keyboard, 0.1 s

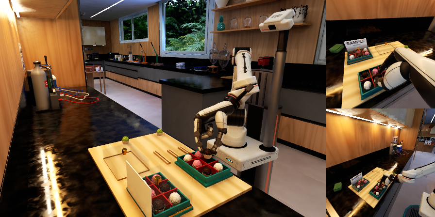R 158 340 680, -12 83 -54, -98 -4 17, 9, tips 22 44 177, 22 86 179, 10 64 89, -14 61 79, -31 60 72. Camera 425, 0 27 96, 100 0 0

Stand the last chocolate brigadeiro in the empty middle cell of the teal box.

> f4 s1 x9 thumb -1 -1 0
